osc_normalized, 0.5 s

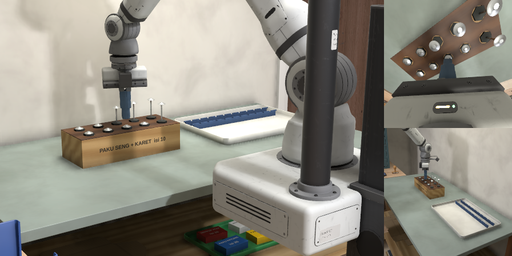R 590 148 112, -1 -1 -100, -44 -90 1, 0. Base. Camera -813 948 506, 78 -56 -26, -58 -81 0

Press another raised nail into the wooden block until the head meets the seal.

[0.319, -0.001, 0.166, 0.000, 0.000, 0.000, 1.00, 0.000, 0.000, 0.000]
